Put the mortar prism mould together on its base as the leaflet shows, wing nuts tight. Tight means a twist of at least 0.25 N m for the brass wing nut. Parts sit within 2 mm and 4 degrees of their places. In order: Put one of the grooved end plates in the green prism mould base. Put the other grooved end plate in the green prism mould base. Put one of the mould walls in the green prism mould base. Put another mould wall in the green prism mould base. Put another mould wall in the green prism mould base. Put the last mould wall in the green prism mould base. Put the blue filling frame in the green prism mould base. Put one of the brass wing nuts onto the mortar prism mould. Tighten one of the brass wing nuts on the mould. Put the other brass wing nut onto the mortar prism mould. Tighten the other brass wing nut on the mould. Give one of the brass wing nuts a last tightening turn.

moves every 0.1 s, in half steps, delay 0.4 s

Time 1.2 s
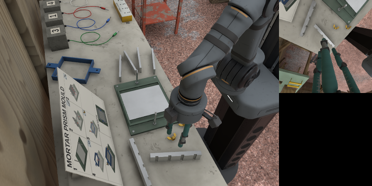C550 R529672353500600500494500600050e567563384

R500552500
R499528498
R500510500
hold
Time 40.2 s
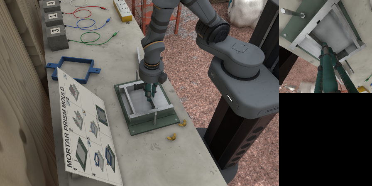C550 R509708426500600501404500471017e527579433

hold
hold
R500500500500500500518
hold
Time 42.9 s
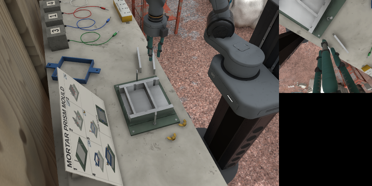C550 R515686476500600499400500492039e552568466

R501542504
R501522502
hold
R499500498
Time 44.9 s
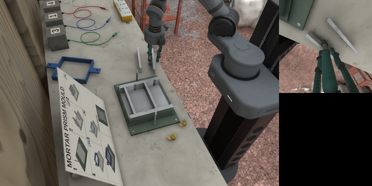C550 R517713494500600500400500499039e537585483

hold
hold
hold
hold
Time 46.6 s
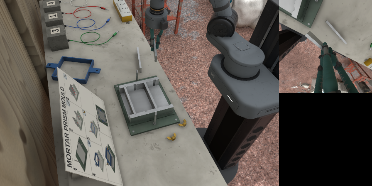C550 R517687491499600500400499497017e552570474

R510500379497484500500e506496458
R510498379499486498500e503504465
R513498382499486498500e498504461
R510506389497486500500e488506459
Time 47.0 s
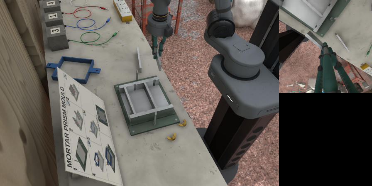C550 R518682466500600501401500487017e558565462

R507518404497488500500e477508457
R504542439497492500500e464518462
R501562474e455530471
R502556496e460532480
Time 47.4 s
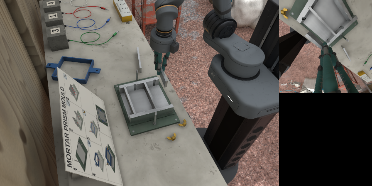C550 R520683438500600501403500474017e558565450

R500536500e478520491
R500516500
hold
hold
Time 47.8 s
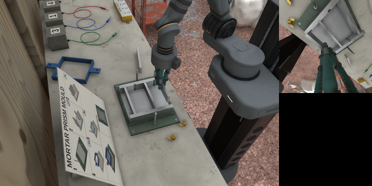C550 R521693429500600501404501471017e551569444

R500502500
R500508500
R500510500
R500508500
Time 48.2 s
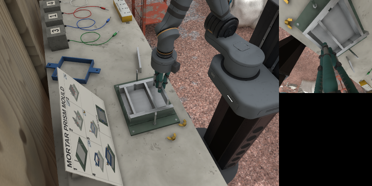C550 R521697429500600500404500471017e548572442

hold
R500500500500500500500
R500498500
hold
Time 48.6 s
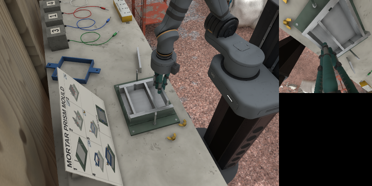C550 R521699429500600500404500471017e546573442

R500498500
R500506500
R500516500
R500522500
R500526500
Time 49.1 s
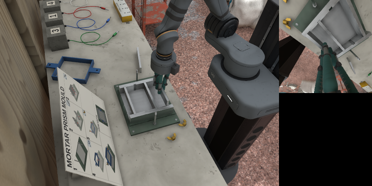C550 R521700430500600500404500471017e546573441

R500524500
R500520500
R500514500
R500510500
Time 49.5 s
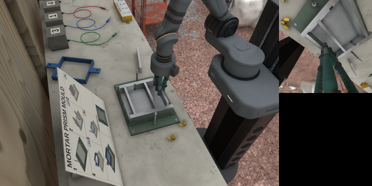C550 R521703429500600500404500471017e543575440

hold
hold
R500498500
hold
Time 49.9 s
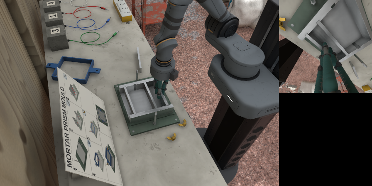C550 R521708429500600500404500471017e539579438

hold
hold
R500500500500500500518
hold
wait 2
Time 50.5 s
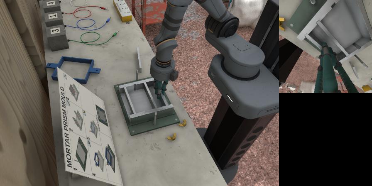C550 R521709429500600500404500471017e539579438

hold
hold
hold
hold
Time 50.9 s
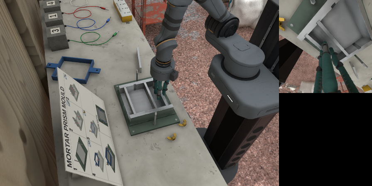C550 R521709429500600500404500471032e539579438

R500488500
R500472500
R500446500
R500422500
R500410500
R500414500
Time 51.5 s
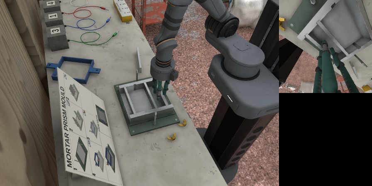C550 R521708429500600500404500471035e540578438

R500436500
R500460500
R499482498
hold
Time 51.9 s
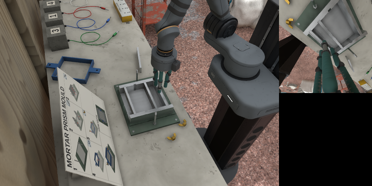C550 R521690430500600500404500471036e554567446

R500500500
hold
hold
B500494500
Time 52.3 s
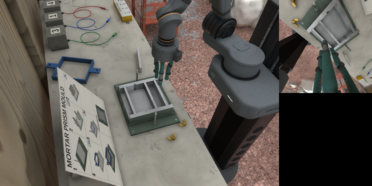C550 R521682429500600500404500471036e558566447

B500482500
B500469500
B500458500
B500449500
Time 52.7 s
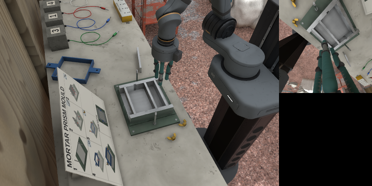C550 R521682430500600500404500471036e557566447

B500442501
B500438501
B500436500
B500437500
